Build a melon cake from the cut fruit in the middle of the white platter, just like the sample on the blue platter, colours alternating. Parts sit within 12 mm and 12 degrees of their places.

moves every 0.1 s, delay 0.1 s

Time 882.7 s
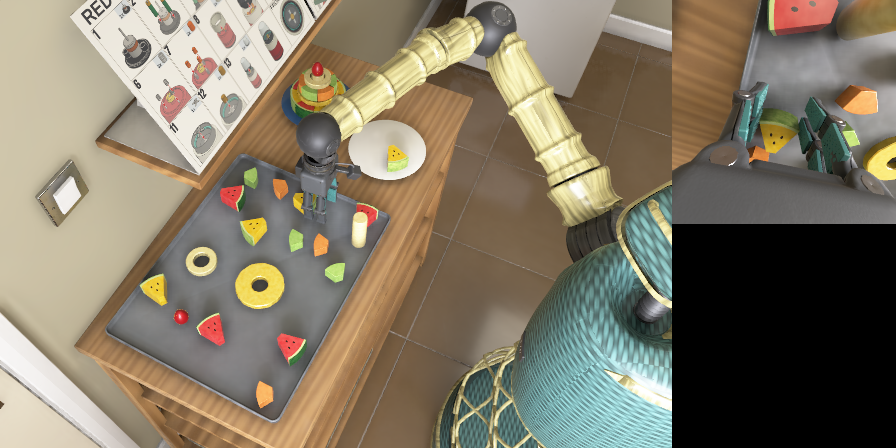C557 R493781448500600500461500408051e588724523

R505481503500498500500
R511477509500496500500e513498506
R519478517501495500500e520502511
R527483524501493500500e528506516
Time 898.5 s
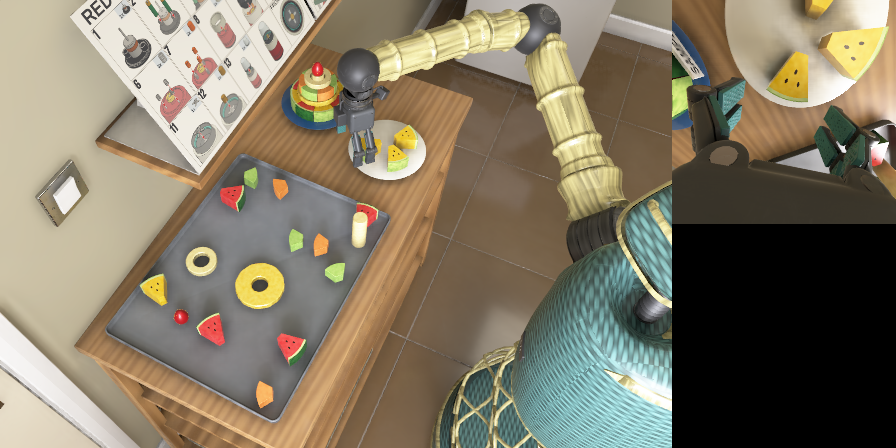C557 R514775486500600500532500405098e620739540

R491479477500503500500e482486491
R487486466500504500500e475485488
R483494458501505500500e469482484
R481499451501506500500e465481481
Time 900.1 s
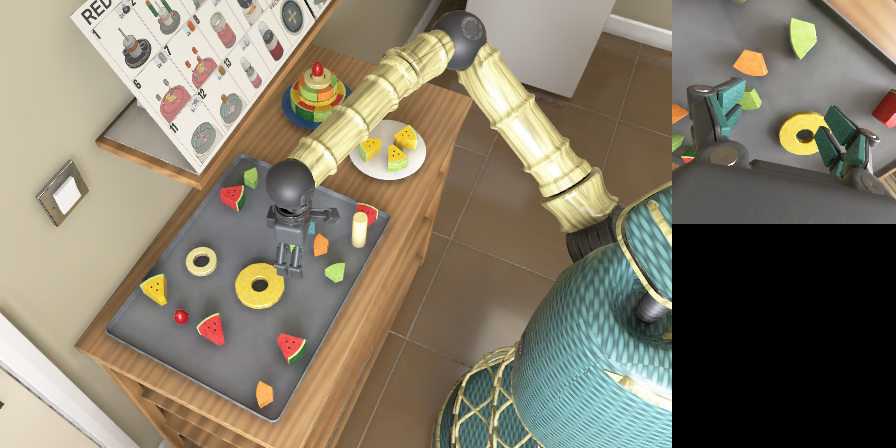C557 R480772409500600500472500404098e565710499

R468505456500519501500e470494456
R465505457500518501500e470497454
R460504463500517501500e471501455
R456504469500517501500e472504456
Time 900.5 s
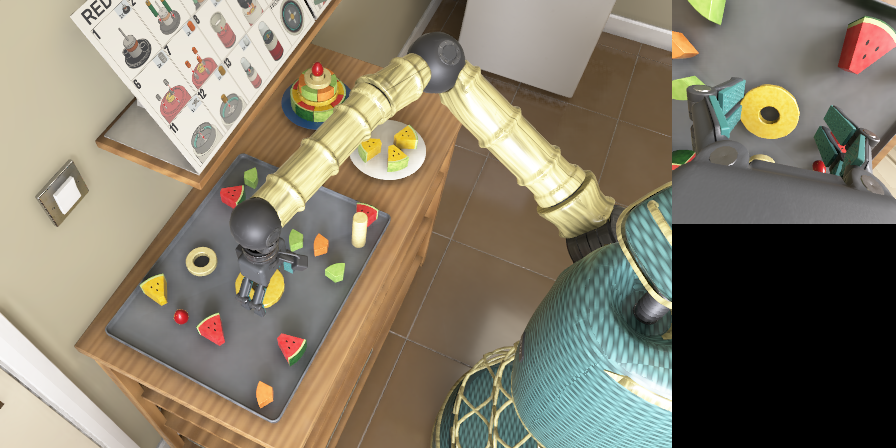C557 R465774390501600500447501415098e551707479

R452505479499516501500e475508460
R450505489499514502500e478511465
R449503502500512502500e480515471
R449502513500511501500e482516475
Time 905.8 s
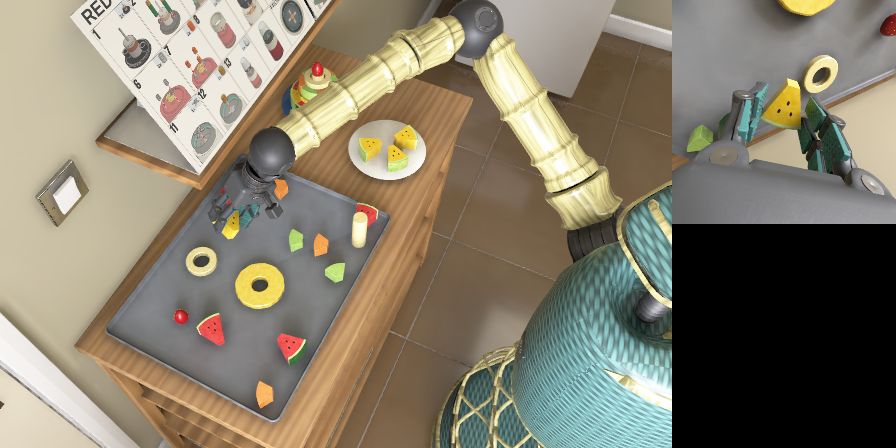C557 R448771434456589496421459454051e574705503

R542496538500503490500e532503525
R542497538500503489500e531504523
R542497538500503488500e530505521
R542496538500504488500e530505520
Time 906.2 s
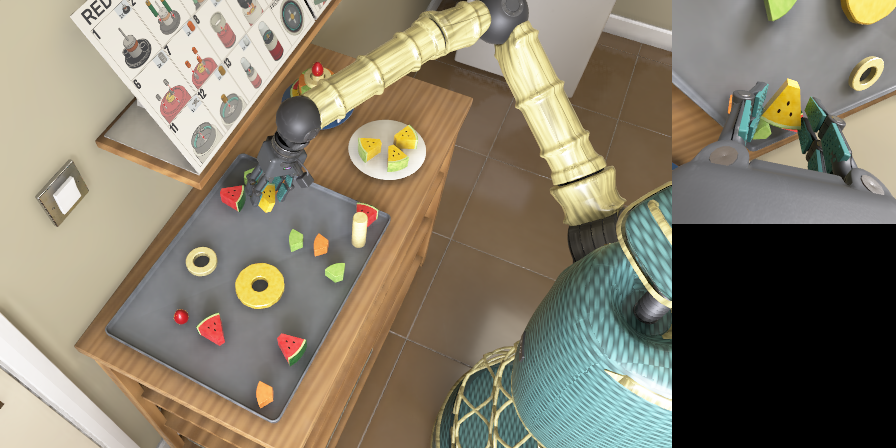C557 R467770450467594497415469458051e589707514

R542496537501503488500e528506518
R542496538501503487500e528506516
R542497538501503487500e526506514
R541496537501502487500e526506514
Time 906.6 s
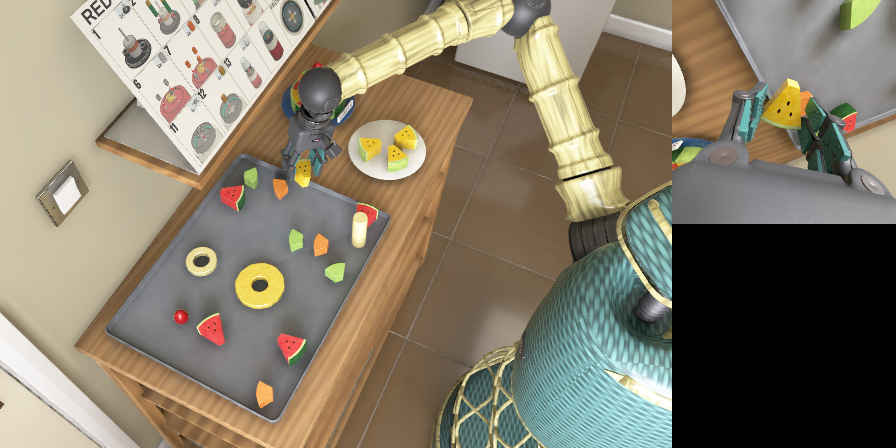C557 R486768467483598498409483463051e603710523

R542496538502502488500e527508514
R542496538501502491500e532512516
R542496538501502494500e537517518
R541496538501502497500e540521519
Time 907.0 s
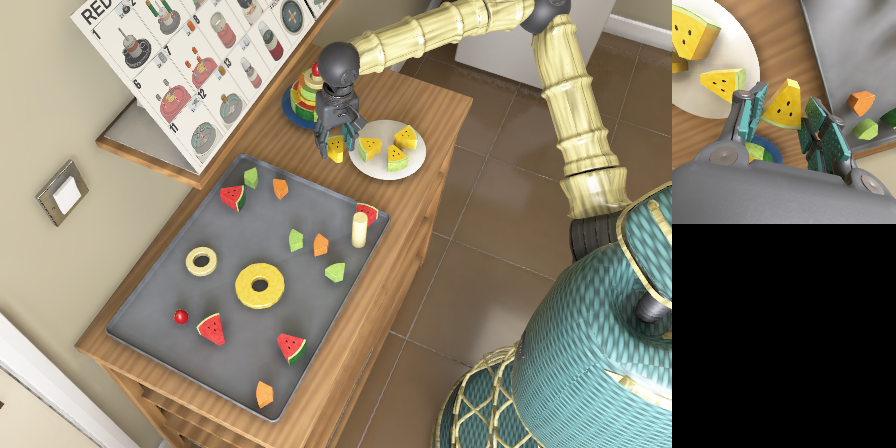C557 R504767483497600499406497465051e617714530

R539496536e540524518
R537497534500501498500e537525516
R531499528e530523513
R524502522
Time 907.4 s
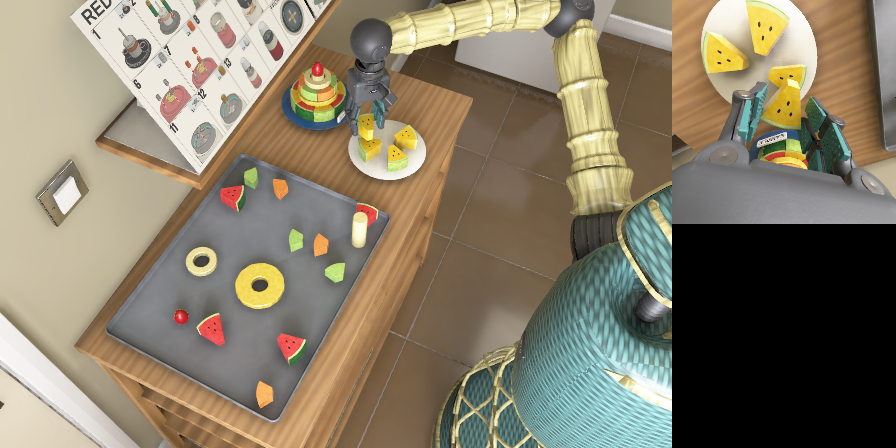C557 R522766498499600499405499467051e635725537

R516504515501501499500
R509506509
R504504504
hold
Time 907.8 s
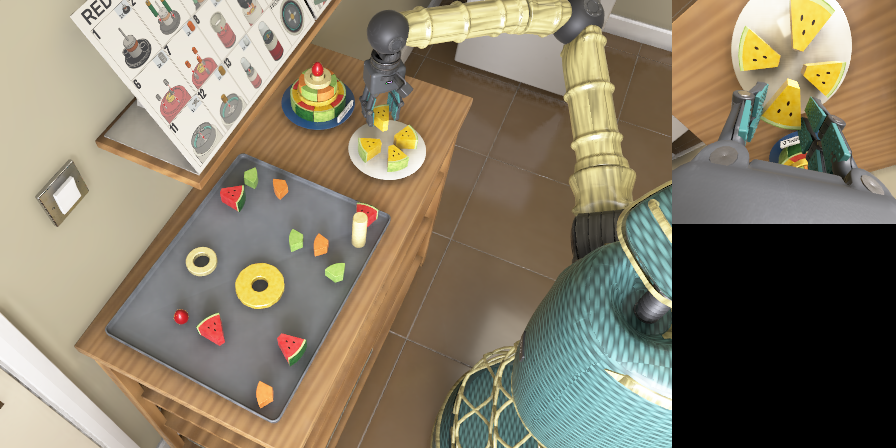C557 R529768505500600500405500469051e643732540

hold
hold
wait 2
R500502500500499500500
R499505501
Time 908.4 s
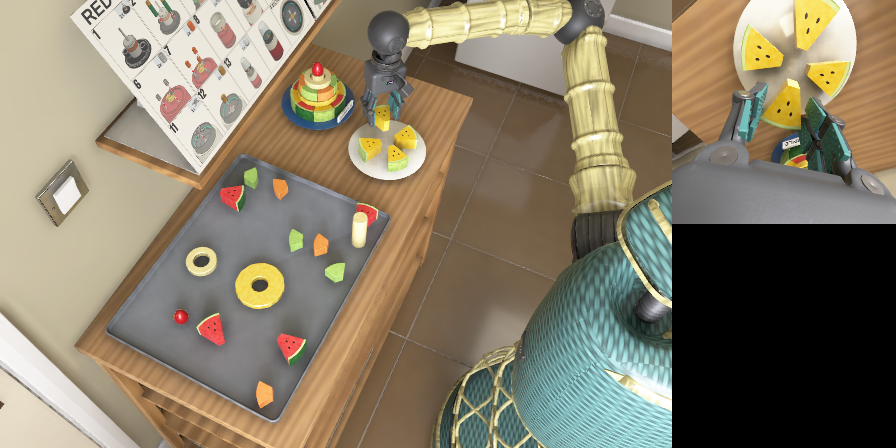C557 R530769505500600500405500469051e643732541

R499509501500499500500
R500510500
R501511499
R500511499
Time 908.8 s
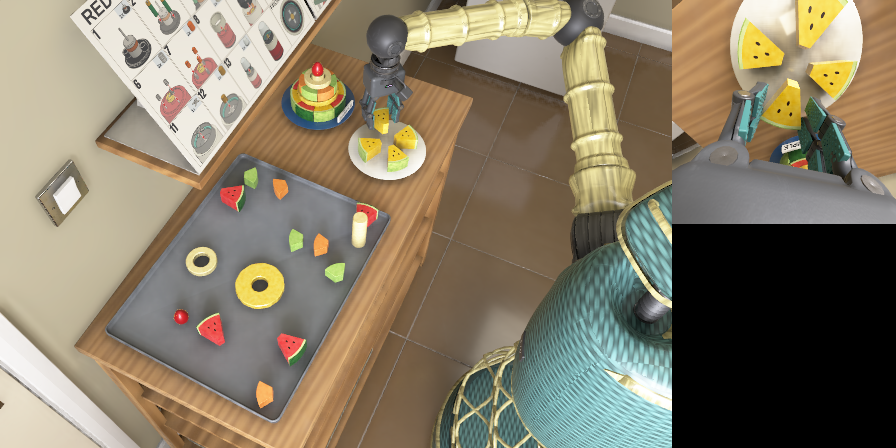C557 R530772506500600500405500467051e643734541

R500512499
R500511499
R500509500
R500507500
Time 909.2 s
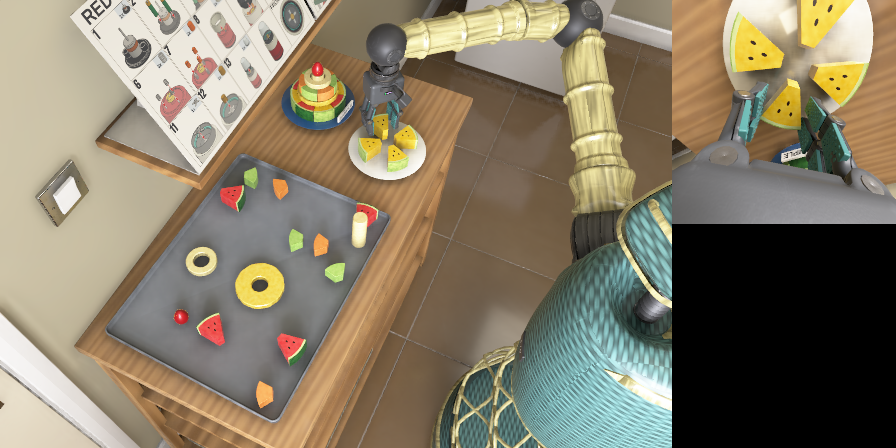C557 R530777506500600500406500467051e644735542

R500505499
R500503499
hold
hold
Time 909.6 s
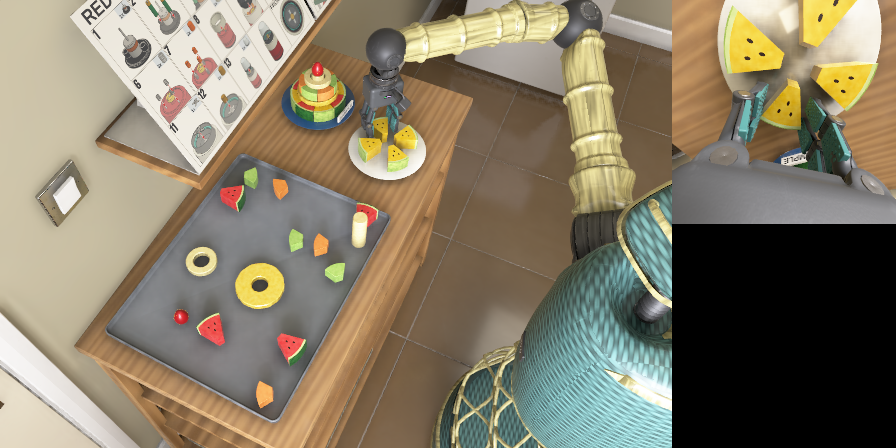C557 R530780506500600500406500467051e644736542

R500501500500500500521
hold
hold
hold
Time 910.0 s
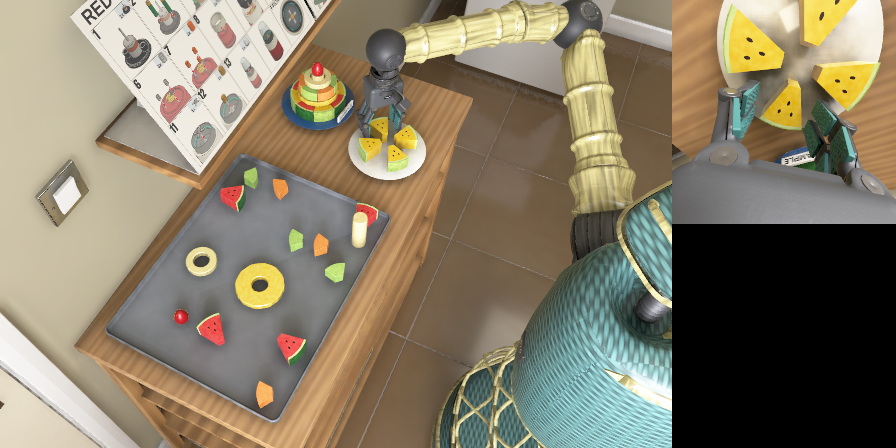C557 R530780506500600500406500467073e644736542

R500497499
R500492499
R500486499
R500481499500499500500e499497499
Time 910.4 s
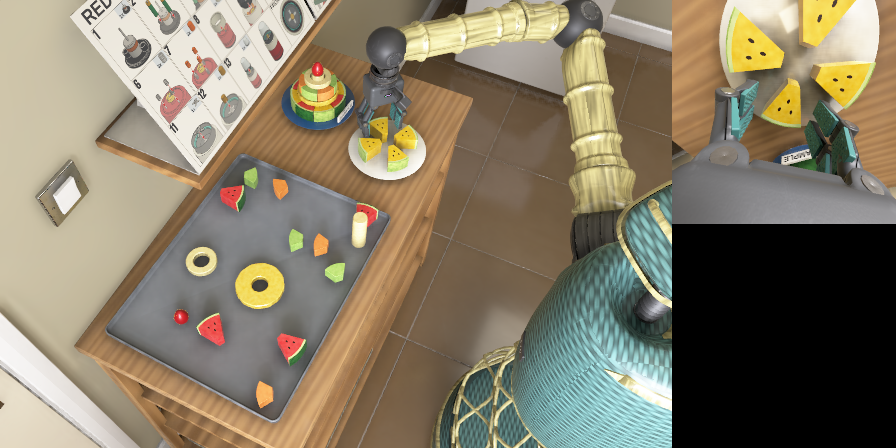C557 R530778506500600500406500467072e644736542

R500479499499496499500
R500479499499492499500
R498480497499488499500
R495483495498484499500
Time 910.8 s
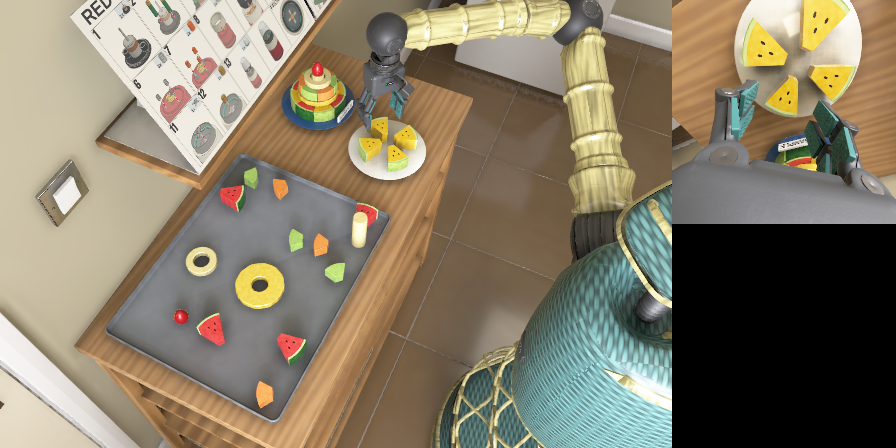C557 R529769506501600499409500459072e643733541

R491487493497482499500
R487490492498482499500
R483491489499482501500
R479493486499482504500e484493496
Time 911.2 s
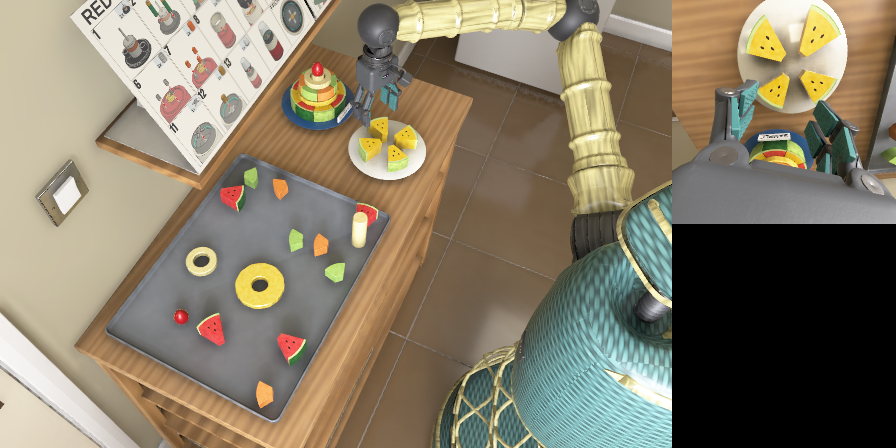C557 R525764503503600496423500436072e638728539

R477496484500482505500
R475498483501482506500
R473499482502482506500
R474499482502483506500
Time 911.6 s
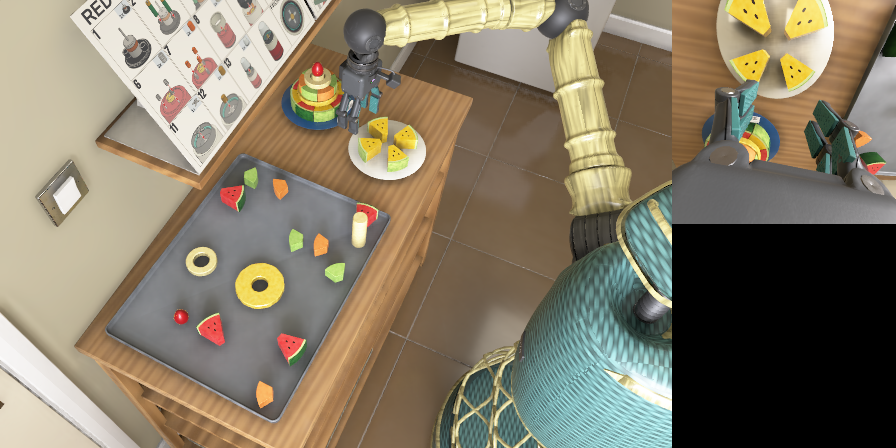C557 R514762496496600497443495418072e630724537

R473501483503483506500
R472502483504482507500
R473502483504483507500e481496494
R473502483505483506500e479496493
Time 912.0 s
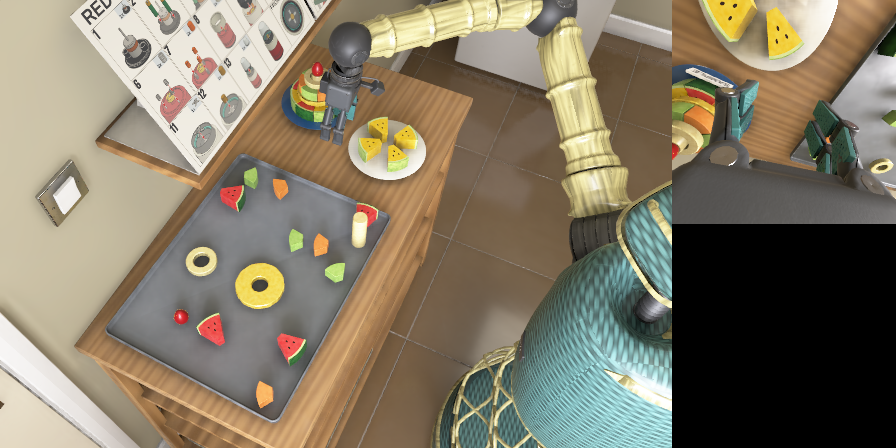C557 R502763489488599500468496405072e622719533

R473502483506483506500e479494491
R473501482507483506500e479493490
R473501482508484506500e479492490
R472502483509484505500e478492489
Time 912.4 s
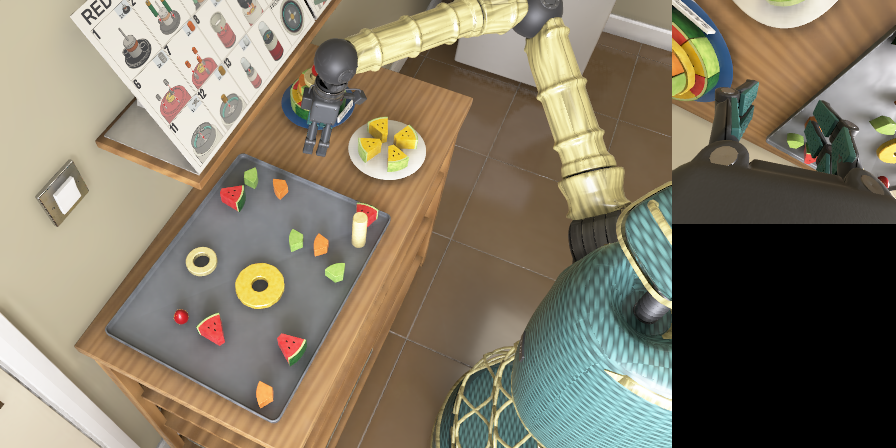C557 R490764482480598506493504400072e612717530

R473502483509485505500
R473502483510485505500
R473501484511485505500
R472501483511485504500
